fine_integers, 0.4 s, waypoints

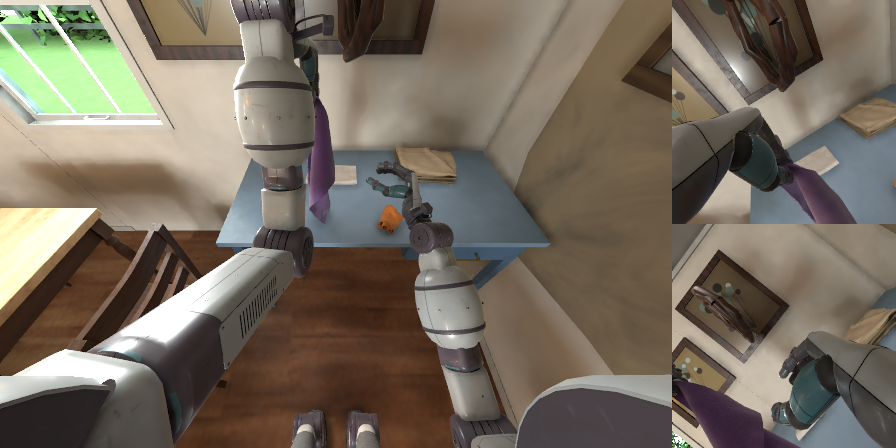R 670 -130 1108, 57 82 -1, 82 -56 13, 44, tips 21 26 153, 30 90 155, 6 90 155. L 750 62 1303, 16 -9 -98, -98 8 -17, 0, tips 20 -42 155, 29 -61 154, 6 -63 155. Base. Head 0 50. Camera 103 0 1545, 64 0 -77, 0 -100 0
67040,-13016,110760,-16194,-9921,-17235,4362,2081,2624,15321,3004,9043,15478,571,9007,15462,75029,6247,130317,-20806,22617,-2771,0,2042,-4217,15470,2905,-6101,15420,630,-6259,15506,0,0,0,-13,8727

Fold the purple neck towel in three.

67100,-13034,110573,-16215,-9939,-17194,4369,2097,2648,15324,3000,8989,15475,574,8998,15456,75086,6322,130104,-20825,22623,-2744,0,2280,-6658,14675,2902,-5018,14938,671,-5509,15125,-38,66,-2,127,8713
